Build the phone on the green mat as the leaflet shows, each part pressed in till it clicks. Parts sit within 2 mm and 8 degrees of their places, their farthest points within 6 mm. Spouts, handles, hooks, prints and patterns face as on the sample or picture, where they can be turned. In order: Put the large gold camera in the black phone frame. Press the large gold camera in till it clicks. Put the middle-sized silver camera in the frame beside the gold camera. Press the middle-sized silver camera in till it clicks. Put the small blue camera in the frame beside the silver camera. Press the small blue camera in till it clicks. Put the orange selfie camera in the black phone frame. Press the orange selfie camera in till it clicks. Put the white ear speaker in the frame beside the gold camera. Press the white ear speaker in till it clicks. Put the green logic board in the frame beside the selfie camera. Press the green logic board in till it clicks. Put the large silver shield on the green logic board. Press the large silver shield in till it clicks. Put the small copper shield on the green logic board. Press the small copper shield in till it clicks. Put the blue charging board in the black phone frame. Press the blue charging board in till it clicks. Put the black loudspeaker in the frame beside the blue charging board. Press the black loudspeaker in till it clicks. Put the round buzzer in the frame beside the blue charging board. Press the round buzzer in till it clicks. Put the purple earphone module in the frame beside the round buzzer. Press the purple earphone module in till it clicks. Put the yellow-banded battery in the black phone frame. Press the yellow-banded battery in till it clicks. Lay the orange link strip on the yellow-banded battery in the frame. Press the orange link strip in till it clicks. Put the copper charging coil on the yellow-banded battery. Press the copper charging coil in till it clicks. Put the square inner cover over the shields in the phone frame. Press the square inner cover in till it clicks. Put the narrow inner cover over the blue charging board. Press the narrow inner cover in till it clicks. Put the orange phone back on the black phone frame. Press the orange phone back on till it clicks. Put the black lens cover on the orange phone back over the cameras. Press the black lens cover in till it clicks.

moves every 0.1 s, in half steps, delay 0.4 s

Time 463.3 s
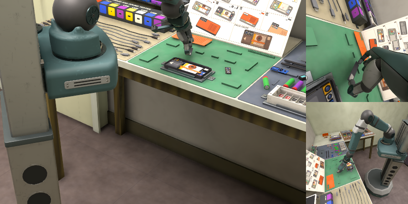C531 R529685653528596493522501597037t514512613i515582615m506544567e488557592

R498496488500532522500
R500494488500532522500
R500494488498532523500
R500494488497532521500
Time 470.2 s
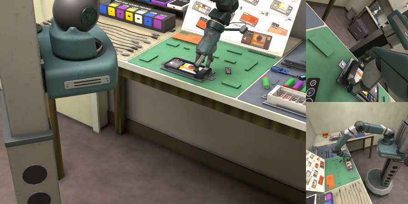C531 R538686615489599508440500420032t515514613i515579614m507543571e507578589

Rt500502500i500498499m500500501
Rt500502500i500498499m500500497
Rt500503499m500500497
Rt500493505i500507506m500500502
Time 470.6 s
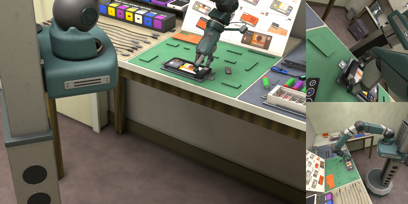C531 R538686615489599508441500420031t515515611i515579613m507543572e507578589

R500496498
R502490498t500494504
R502486500t500498501
R500480498502498500500
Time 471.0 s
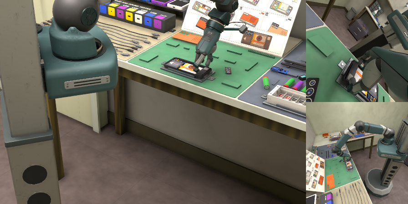C531 R538686615489599508441500420029t515516611i515578612m507543570e507578589

R499468496506494499500
R502458489514490500500
R503464483520482501500
R503478481526476500500
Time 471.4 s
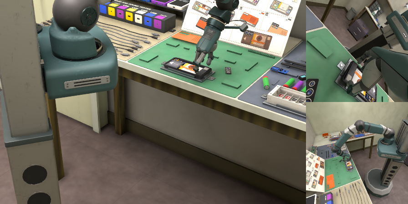C531 R538684615489599508441500420040t515509616i515585618m507543574e507577588

R505490481528474499500
R505496481526474498500
R505500483526474496500
R506504485526472496500t500499503i500502503
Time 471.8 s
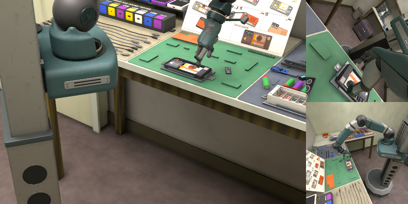C531 R538677613488597519448510415040t515509616i515585618m507543574e505567585

R506506487523470494500
R508508488523470492500
R509510490521470492500t500499501
R509508492521470490500
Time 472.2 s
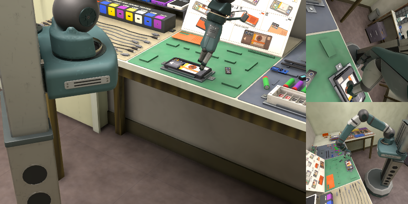C531 R539676610485593535466528410041t515509617i515585618m507543574e504558579

R512508498519470491500
R514508500518470489500
R517508503518468489500
R515506504516468487500
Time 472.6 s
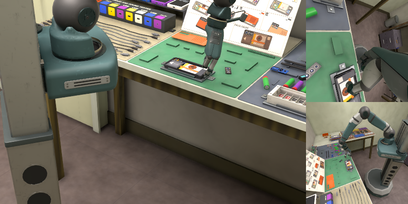C531 R541678608480587546488544411043t515507620i515587621m507543574e503554574

R515504506514468487500
R515504506514468485500
R517502507514466485500
R515502507512466486500
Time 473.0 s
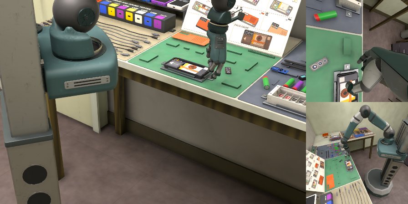C531 R544679608476582552512555417043t515507620i515587621m507543574e503552572

R515500507509468484500
R516498509509468484500
R514498512509468482500
R512498512507466483500
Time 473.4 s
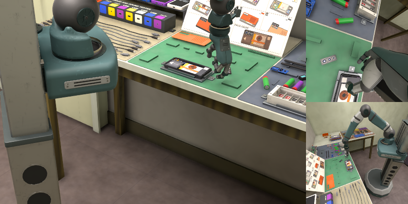C531 R547680609471580553536560429043t515507620i515587621m507543574e503551571

R512496512505466483500
R512494512505468483500t501497503i500502503
R510494512505468481500
R508492513505468481500t500498502
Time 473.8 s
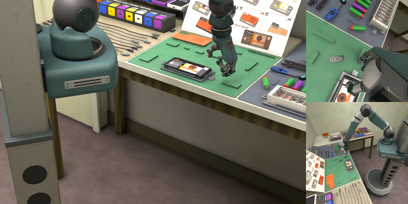C531 R550680611469580551559558444043t515507620i515587621m507543574e503550570

R508492513503468481500t499500501
R507492515503468479500
R507492515501468480500
R505490515501468480500
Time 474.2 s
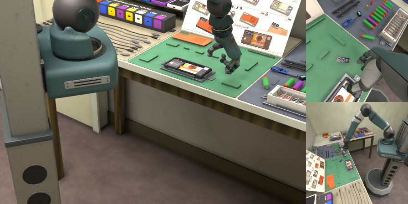C531 R552679614468583546577551462047t516504622i515589623m507543574e503550570

R503490516501468480500
R500490514498468478500
R500488512498470478500
R496490511498470478500t500497502i500503502
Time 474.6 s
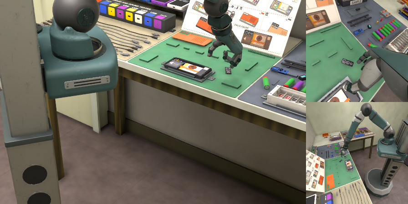C531 R554677617470587539590539482047t515505623i515589624m507543574e502549570

R491490510498470478500
R491490508496470476500t500498501
R491492506496470476500
R489494506496472476500
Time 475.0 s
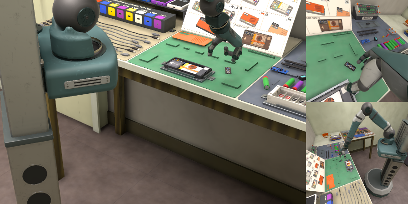C531 R555675619476592532597524504047t515504623i515589624m507543574e500547570

R487494506496472476500
R485496507496472474500
R483500507496472474500
R483504505494474475500
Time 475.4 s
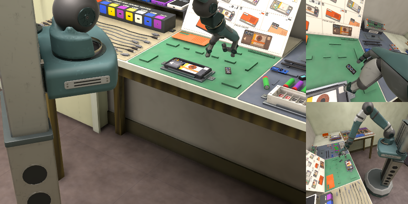C531 R553673620486596524597508525051t515502625i515592626m507543574e498546570

R483508505494474475500
R483516505494476475500
R484530503494480479500
R488534502495486485500
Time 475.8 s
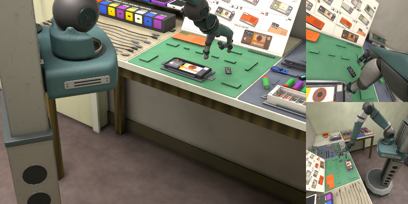C531 R551673621499598519590492544051t515502625i515592626m507543574e497545571

R494524501499492492500
hold
hold
R500506500
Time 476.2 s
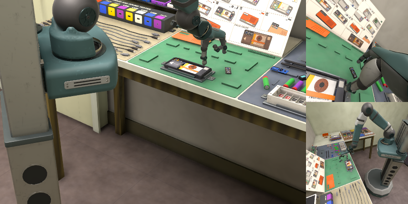C531 R548677622512598516579481558051t515502625i515592626m507543574e498548574

R500514500
R500516500
R500516498
R500516498
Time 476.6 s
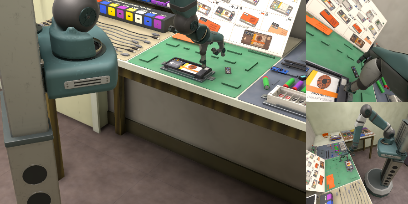C531 R548679622515598515577479560051t515502625i515592626m507543574e499550576

R500522498
R500526500
R500530500
hold
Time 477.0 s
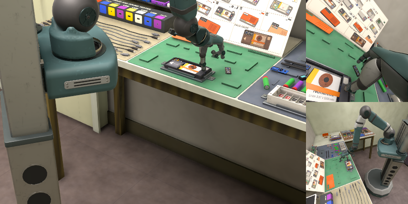C531 R548682622514598515577479560051t515502624i515592626m507543574e500552577

hold
Rt502499500
hold
R502526498
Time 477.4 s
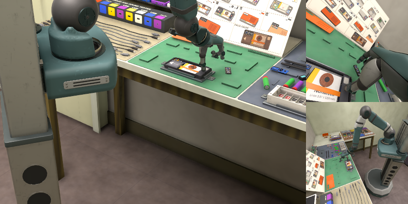C531 R547682622513598514578481560050t514502624i515592626m507543574e500553577

R502508498t503498501
R500488502t502501500i500497498
R500480526504496497500t501505493i500491489
R497480555500492500500i500494493
R495490580499488504500t499504493i500497492
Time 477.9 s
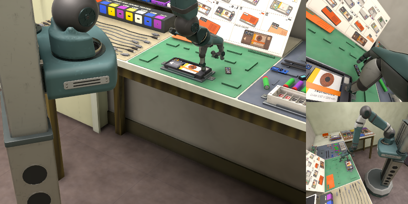C531 R547682622512598514578482560050t514503624i515592626m507543574e500553577

R494496594497488507500t500503495i500500499
R493498599495488507500t500504499i500496499m500500499
R491498599495488507500t500501497i500499498m499500500
R491500599495488507500t500502499i500498499
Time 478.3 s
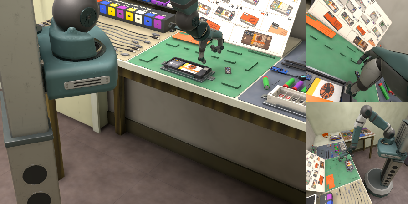C531 R547679629511598514575482563040t515508618i515584618m507543574e498551578

R491500601493488507500t500505499i500496500m500500498
R489500601493490507500t500499499i500501500m500500501
R489498601495490507500t500496503i500506504
R491498601495492507500t500494504m500500501
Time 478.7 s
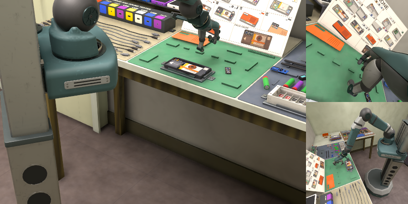C531 R546679650505599511570489570036t515511615i515581615m506543574e495555585

R490502597495492507500
R492512583495494505500
R493522564496494503500
R496518537
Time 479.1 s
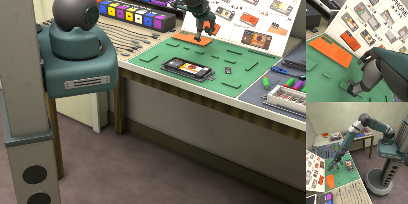C531 R544679670498600507565496576039t515510616i515585618m506543574e493563593

hold
hold
hold
R474504517500496500500
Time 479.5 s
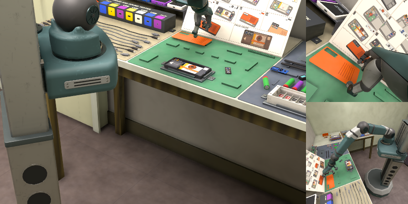C531 R543682686494600502562502579042t515508618i515586619m506543574e492575600

R453510532500492500500
R456522530500492500500
R474530517
R491524506
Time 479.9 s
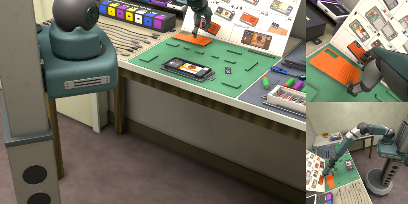C531 R542683687494600503561501579042t515508618i515586619m506543574e492577601

R496516501
hold
R500502500
hold
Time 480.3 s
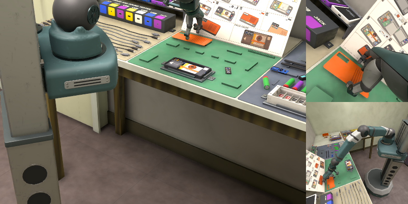C531 R535687692494600503558501582042t515508618i515586619m506543574e489581604

hold
R500506500t500502497i500495494
R500508500t500504497i500498500
R500506500t500505499i500496500m500500498
Rt500503496i500501500m501500500
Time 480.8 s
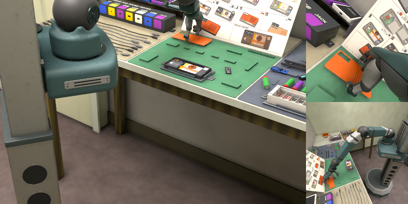C531 R535689692494600503558501582042t515508618i515586619m506543574e489582605

Rt500502500i500497498
Rt500504500i501495498m500500497
R498504500500498498500
R498504498495488493500
